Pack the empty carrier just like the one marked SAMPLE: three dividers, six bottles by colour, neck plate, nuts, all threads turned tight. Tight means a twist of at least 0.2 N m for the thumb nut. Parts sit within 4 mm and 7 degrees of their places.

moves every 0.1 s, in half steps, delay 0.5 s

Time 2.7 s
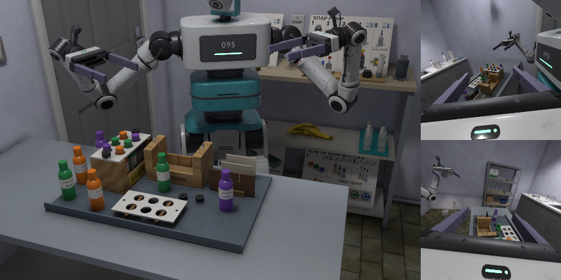C526 R432593558583516447446499416128e393641636 L552584571405514473474507596128e624643619

hold
B503500495
B510500483
B520499467
R498502497 B530499453
R497502499 L497502495 B537498442
B541498435
B542498433
B540498435
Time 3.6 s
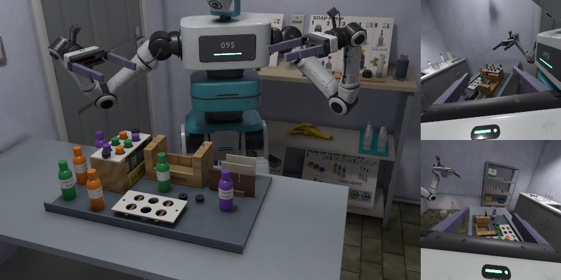C526 R429592558581516444443499418128e393641637 L549583567404514476477507597128e623643614

R500500500 B535497442
L499498503 B529498453
B521499466
L504500502 B511500482
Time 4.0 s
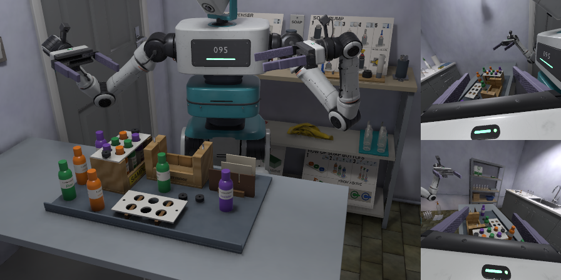C526 R412593558570516430429499429128e392641643 L532584545401514495495507600128e614643581

R503498501
R503498501
hold
hold
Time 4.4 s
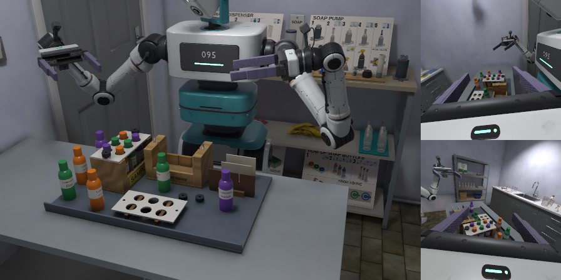C526 R396593561557516419418499442128e391641648 L513584528402514511512507599128e599643547

hold
hold
R521506489502498503460 L509508487498494497500
R546514479507494507460 L515516472496488490500
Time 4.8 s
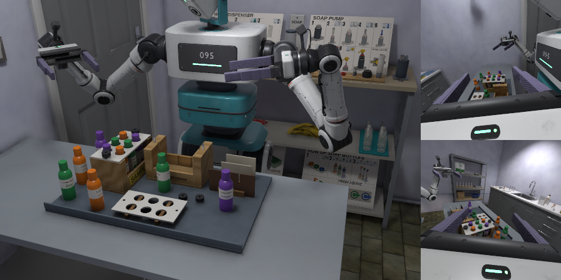C526 R395592562556516418417499444128e391641649 L511584527402514513514507599128e596643542

R570522468510490513460 L525524456496480486500
R585528459511488514500 L533530447494474483500
R593530456511488514500 L537532442493472481500
R593528456512488516500 L537532439493472481500
R593528456512488516460 L537534439493472481500
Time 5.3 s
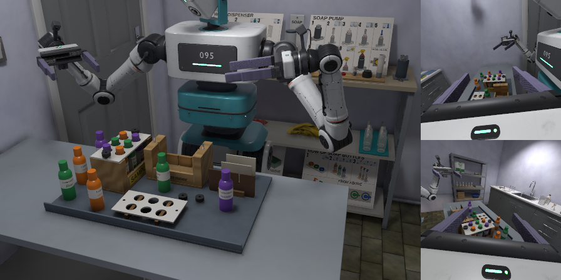C526 R397593561556517419418499443128e391641649 L512584526402515511512507599128e597643543

R591528457512488516460 L537534442493472481500
R575524465508490514460 L530526453495478484500
R559518473506492510460 L524520464495482489500
R553514476507492507478e464398492 L522516467495484489500
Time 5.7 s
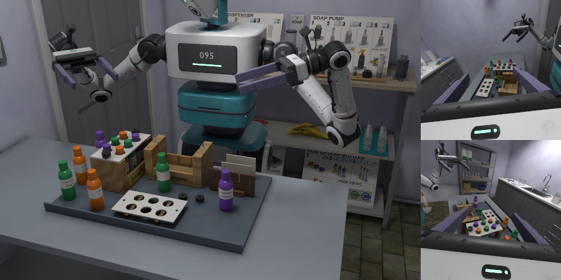C526 R415599552560529426423496436124e387637649 L518591514404527492495511599128e604640545

R546514479506494506500 L520514471496486490500
R532512483503496505500e486454478 L516512476497488492500
R525508484503496505500e494516452 L513510483499490494500
R527506486503496505500e498534440 L511510484499492494500
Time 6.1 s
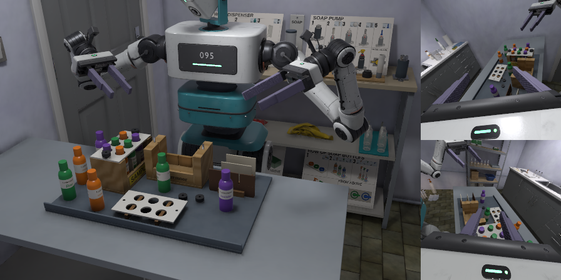C526 R434605543562543435430493429044e378621645 L526597502412539473478518596128e609637548

R527508486503498505500e502534442 L513510483497492495500
R528508488503498505500e505532440 L511510484497492495500
R528508488505496504500 L511508484499492494500
R538512481506494506500 L517514475497488492500e502498499
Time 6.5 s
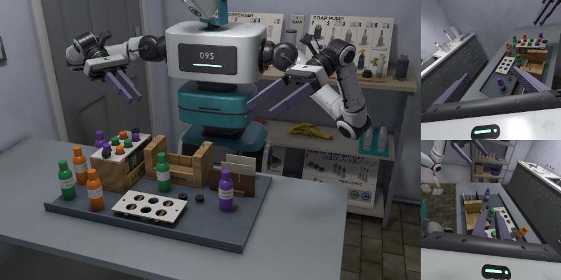C526 R444608539562550440434492425022e372604642 L530601496419544462469522592128e612635549

R564520467509492511500 L530522458494480487500
R585526459511488514500 L539530445494474483500
R593528456512488516500 L543532440493472481500
R591528457512488516500 L544530442493472481500
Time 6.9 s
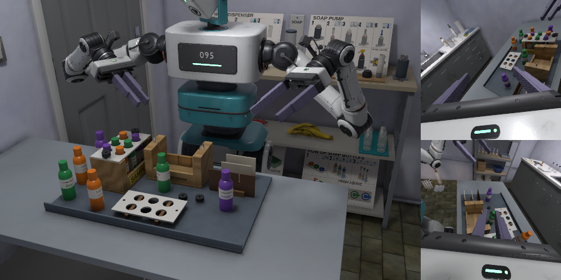C526 R450610536562554443436492423022e372611629 L533603492423547456464526590128e613635550

R589526458511488517500 L545528444493472481500
R589528458512488516500 L543530445493472481500
R590528456512488516500 L541530448493472481500
R590528456512488516500 L535530457492476484500
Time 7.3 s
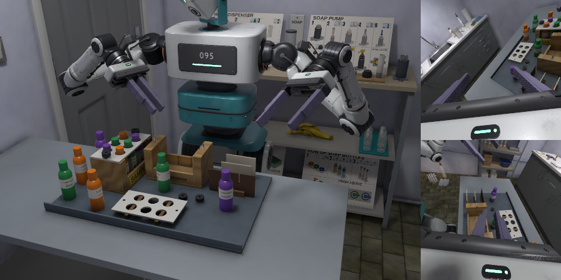C526 R463614529561562451442493419022e377616604 L539608483435552445455532583128e615633551

R588526457511488514500 L522532472495482489500
R588526457511488514500 L511528488497488492500
R587530458511488514500
R570536465510490513500 L500502500
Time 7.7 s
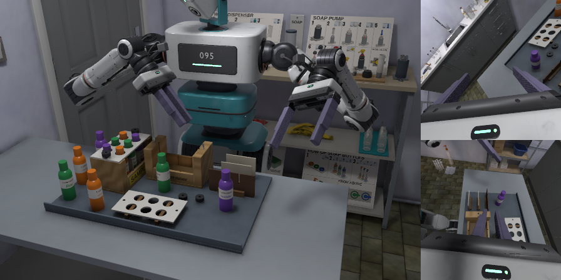C526 R484620520556574464451494413022e392612577 L549614470457557430444544570128e618630551

R539540480507494507500
R514536492
hold
L500500500
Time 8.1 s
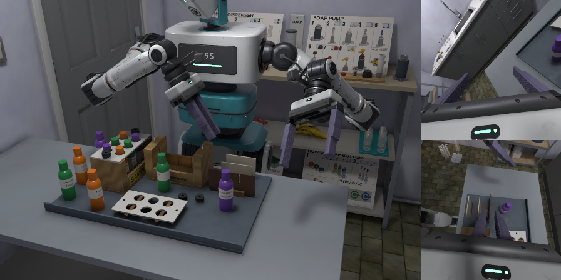C526 R504627510549584477461497408022e413605559 L554621464473557423439552560128e618629552

R500500500
hold
R497508499
R495526503500498500500
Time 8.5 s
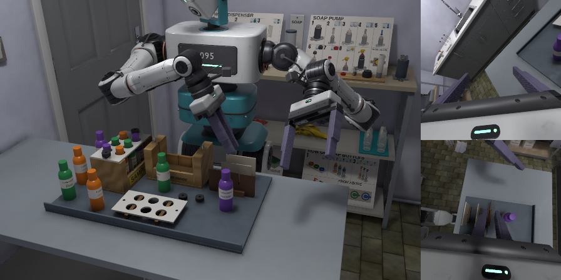C526 R514634505543589484466500406022e426604554 L554621464474557422439553559128e618630552

R493544504
R497554502
R500562500
R500564500
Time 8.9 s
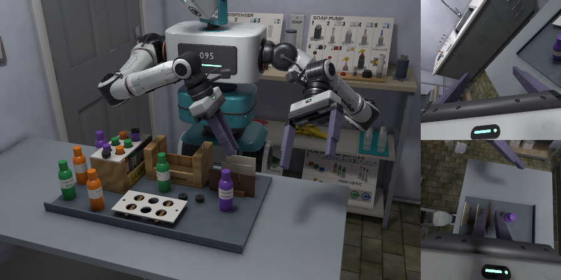C526 R514635505544588484466500406022e426604554 L554621464474557422439553560128e618630552

R500558500
R500548500
R500532500500500500478
R500514500
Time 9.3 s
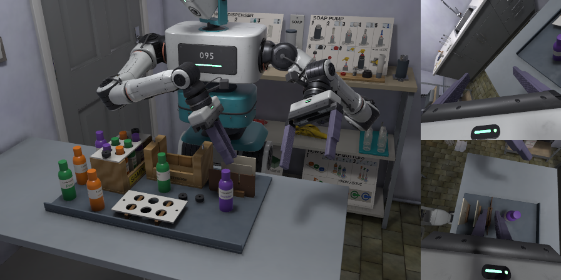C526 R513644506544588484466500406022e424609556 L554621464474557422439553560128e618630552

R500506500
hold
hold
hold
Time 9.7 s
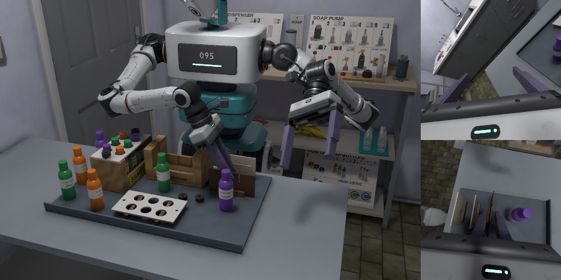C526 R513657506544588484466500406022e423616558 L554621464474557422439553560128e618630552

hold
hold
R500482500
R500462500e506488494
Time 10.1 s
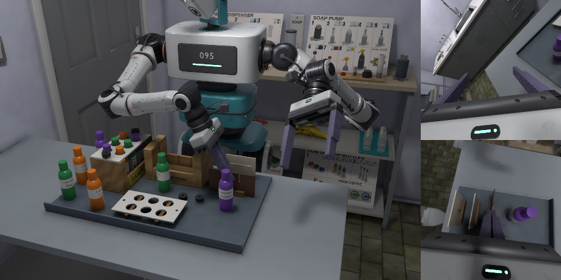C526 R513659506544588484466500406002e423617558 L554621464474557422439553560128e618630552

R500442500 Le496506500
R500428500
R500412500
R498400501
R491398508
R479406515
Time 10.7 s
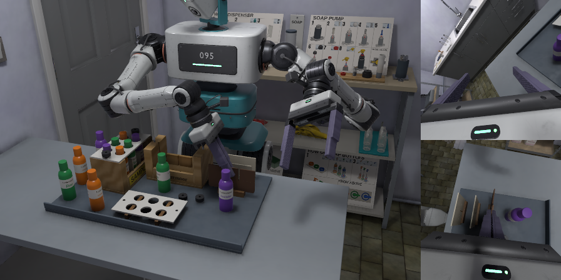C526 R513653506544588484466500406002e423615558 L554621464474557422439553560128e618630552

R455428533
R431454548
R419478555502500499500
R415496560
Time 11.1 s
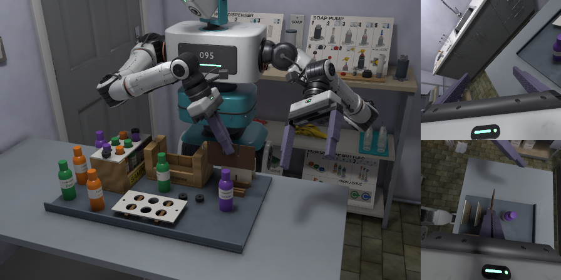C526 R512633506544588484466500406002e425605555 L554621464474557422439553560128e617630552

R413504561e425524547
R415504560e432522550
R420510557e437522554
R430518551
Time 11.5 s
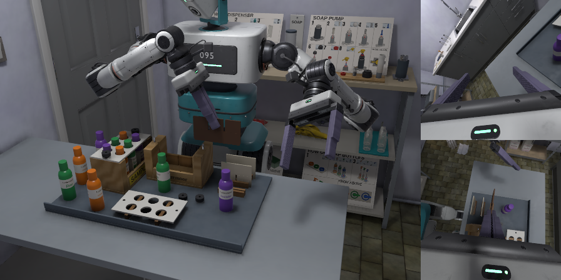C526 R501619514545588483466499406002e417598557 L554621464474557422439553560128e617630552

R456532532
R484538512
R498528501
hold
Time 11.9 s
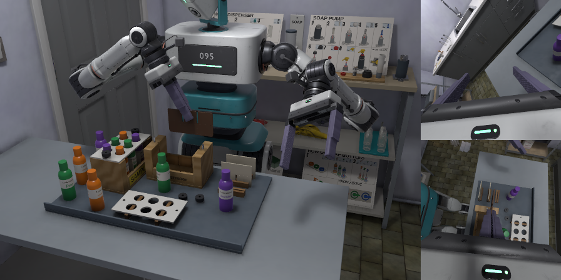C526 R482619527545588483466500406002e400602567 L554621464474557422439553560128e617631551

hold
hold
R497516499
R497532499
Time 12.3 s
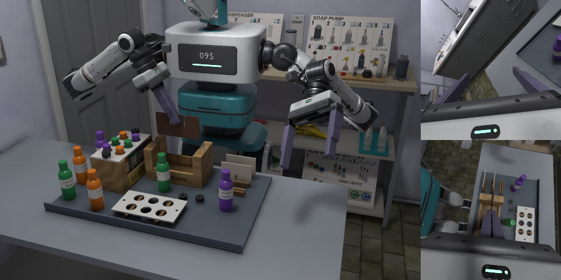C526 R474625533545588484466500406002e391608576 L554621464474557422439553560128e617630552

R498534501
R498528501
R500528500
R500534500
R500550500
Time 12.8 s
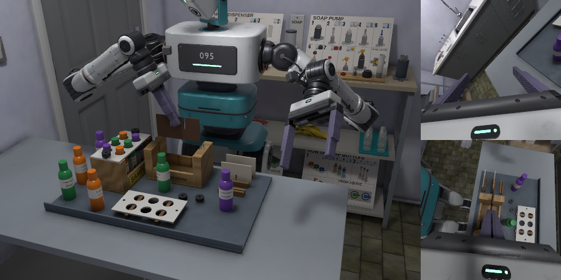C526 R474627533544588484466500406002e391609577 L554621464474557422439553560128e617630552

R500568500
R498574501
R498572501
R500556500
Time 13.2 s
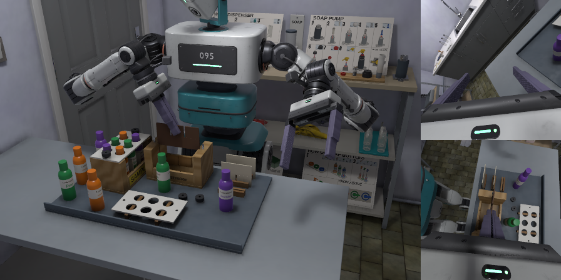C526 R474634533545588484466500406002e390613580 L554621464474557422439553560128e617630552

R500538500
R500520500
hold
hold
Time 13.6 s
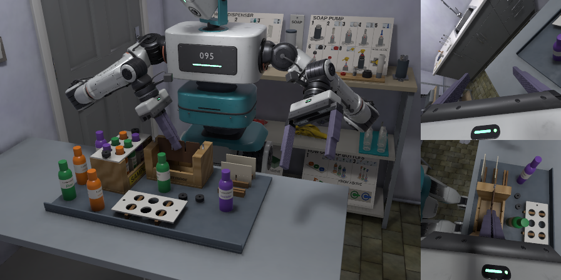C526 R474648533545588485466501406002e389620584 L554621464474557422439553560128e617630552

R500502500500500500514
hold
hold
hold
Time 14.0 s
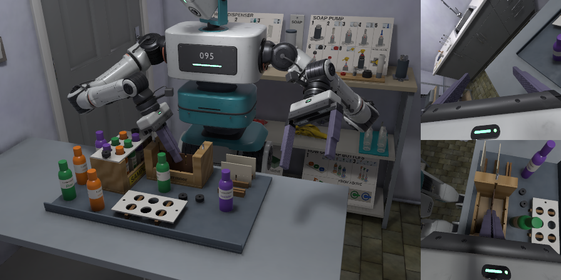C526 R474657533545588484466500406002e389624588 L554621464474557422439553560128e617630552

hold
hold
hold
hold
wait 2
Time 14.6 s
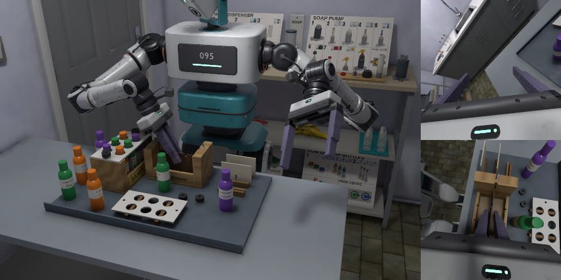C526 R474657533545588484466500406016e389624588 L554621464474557422439553560128e617630552

R500476500500500500506
R500450500
R506426499
R518412498
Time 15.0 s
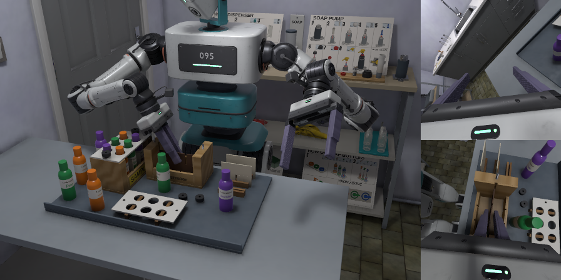C526 R474657533545588484466500406016e389624588 L554621464474557422439553560128e617630552

R546422497
R576442497
R594470496
R603492495
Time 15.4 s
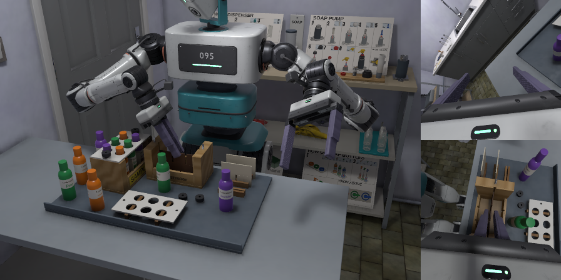C526 R474650533545588484466500406018e389622586 L554621464474557422439553560128e617630552

R607502494500500500500
R605510494
R589534496
R572556498
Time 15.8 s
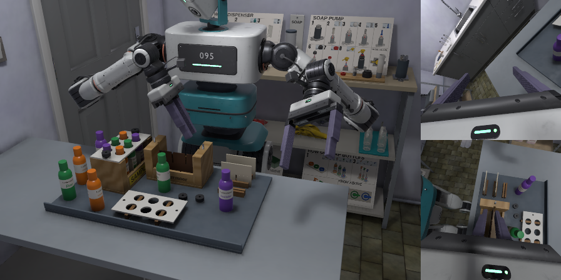C526 R486634533544588484466500406022e396613573 L554621464474557422439553559128e617630552

R541560498
R513550499
R500530500e497526511
hold
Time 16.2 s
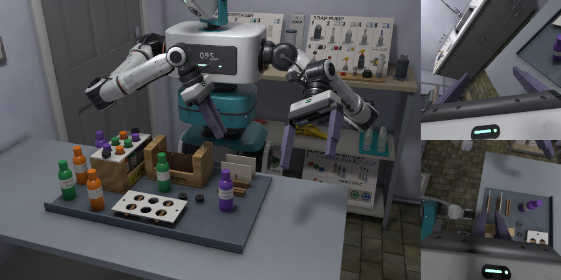C526 R509636531544589485466500406022e413610560 L554621464474557422439553559128e617630551

hold
hold
R499524498
R499546498
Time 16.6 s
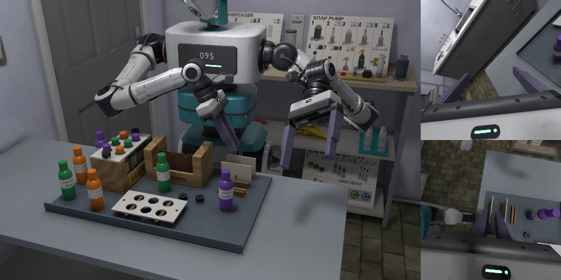C526 R517648531544589485466500406022e420616559 L554621464474557422439553560128e617630552

R499550498
R500544500500500500478
R500528500
hold
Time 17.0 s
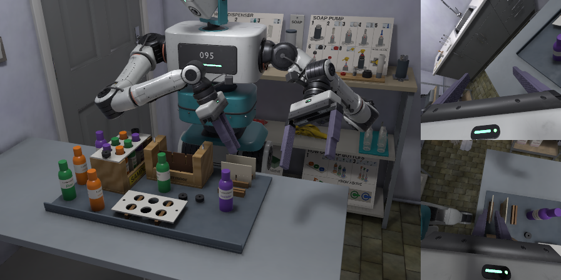C526 R517648531544588484466500406022e420617560 L554621464474557422439553560128e617630552

R500502500
hold
hold
R500500500
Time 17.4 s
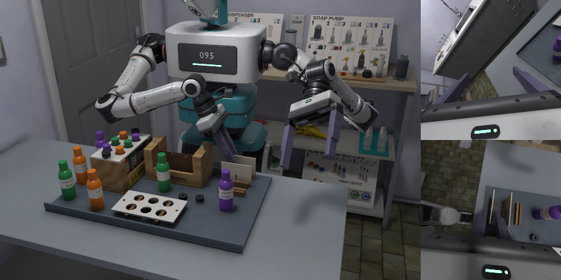C526 R517659531544588485466500406022e419623562 L554621464474557422439553560128e617630552

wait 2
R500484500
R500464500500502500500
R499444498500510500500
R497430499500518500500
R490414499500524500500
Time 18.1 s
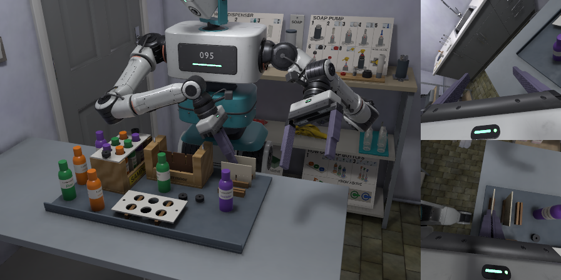C526 R517659531544588484466500406002e419623563 L554621464474557422439553560128e617630552

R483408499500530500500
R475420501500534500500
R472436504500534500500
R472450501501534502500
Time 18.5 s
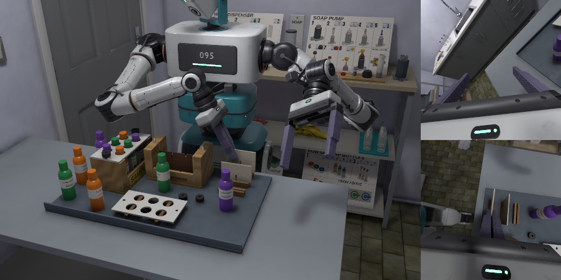C526 R517652531544588483463500407003e419620561 L554621464474557422439553560128e617630552

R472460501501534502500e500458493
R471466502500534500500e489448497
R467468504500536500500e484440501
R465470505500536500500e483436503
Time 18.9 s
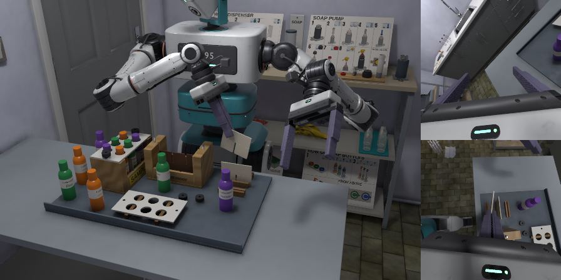C526 R513633531539588473443500418002e421609557 L554621464474557422439553560128e617630552

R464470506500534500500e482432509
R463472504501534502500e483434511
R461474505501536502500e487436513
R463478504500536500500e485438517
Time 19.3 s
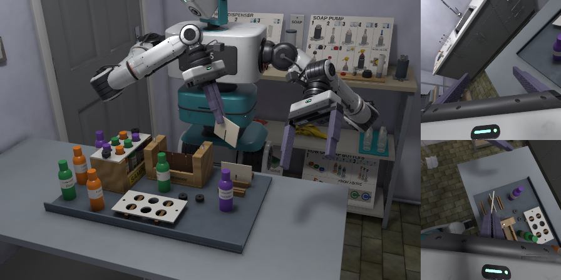C526 R507624531530588464424500436002e419599556 L554621464474557422439553560128e617630552

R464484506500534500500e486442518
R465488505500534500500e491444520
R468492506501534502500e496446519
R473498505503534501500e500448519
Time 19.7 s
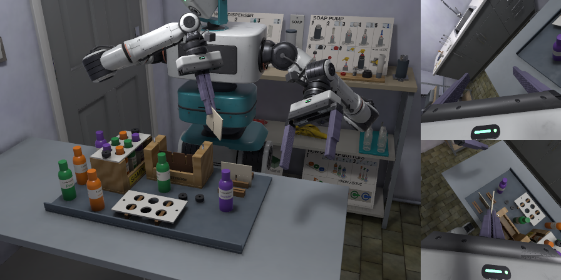C526 R498617532519588457409500459002e416585557 L554621464474557422439553560128e617630552

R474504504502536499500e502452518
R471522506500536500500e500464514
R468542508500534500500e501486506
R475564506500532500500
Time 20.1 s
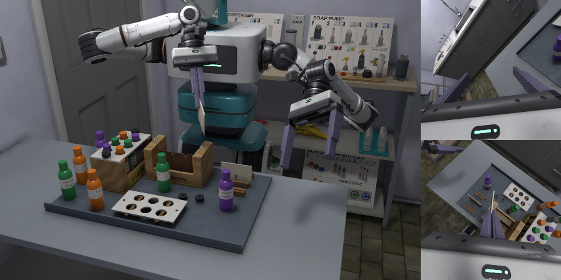C526 R490613534507588453401500485002e413571561 L554621464474557422439553560128e617630552

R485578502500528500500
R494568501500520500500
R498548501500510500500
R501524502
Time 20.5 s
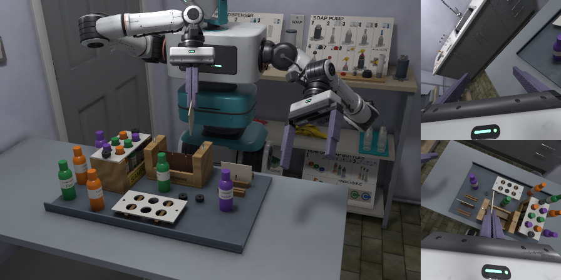C526 R484615535494589454401500512002e413561565 L554621464474557422439553560128e617630552

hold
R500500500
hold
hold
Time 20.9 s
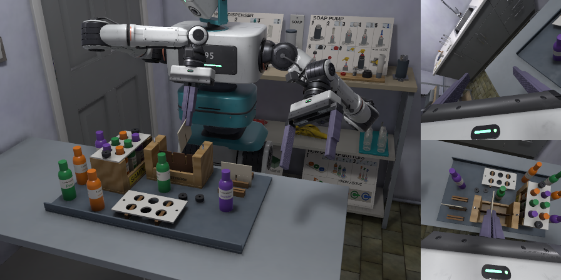C526 R480630536484588456406500533002e415565562 L554621464474557422439553560128e617630552

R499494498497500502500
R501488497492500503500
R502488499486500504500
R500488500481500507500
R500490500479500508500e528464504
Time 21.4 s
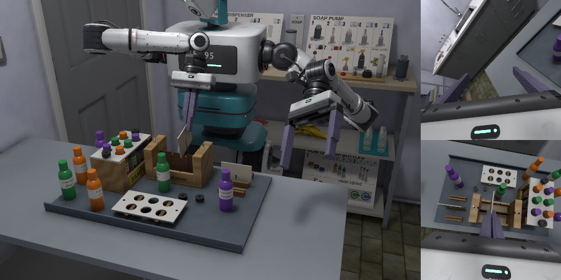C526 R480633536484588456406500534002e416567561 L554621464474557422439553560128e617630552

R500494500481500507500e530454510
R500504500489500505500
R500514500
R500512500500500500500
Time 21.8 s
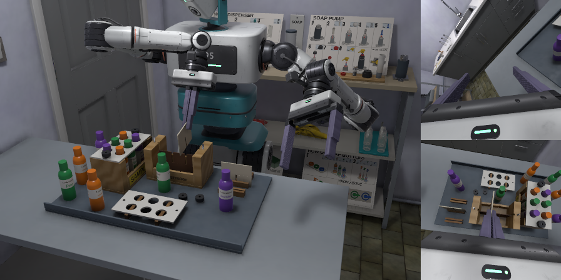C526 R480631535482584449406500534002e418565561 L554621464474557422439553560128e617630552

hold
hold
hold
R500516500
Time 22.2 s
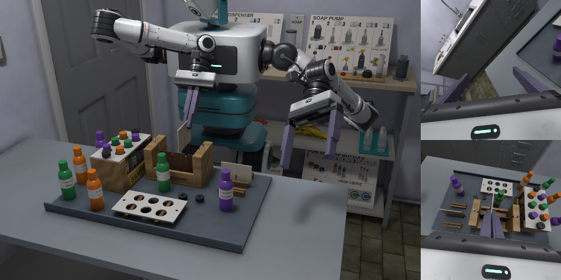C526 R480630535478577440406500534002e424558562 L554621464474557422439553560128e617630552

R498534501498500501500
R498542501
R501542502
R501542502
